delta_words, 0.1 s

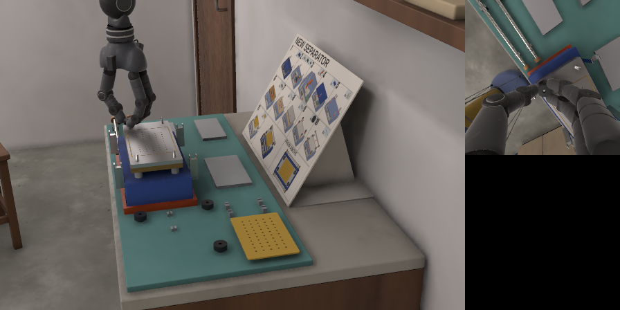R -253 514 1383, -1 100 0, 91 0 -42, 13, tips 0 -19 176, 15 17 178, -15 18 178. Base. Camera 650, -1 41 91, 100 2 0

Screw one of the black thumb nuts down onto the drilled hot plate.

R right 1 away 1 cw 26 close 13t500509497i500495498m500495498 B500500500
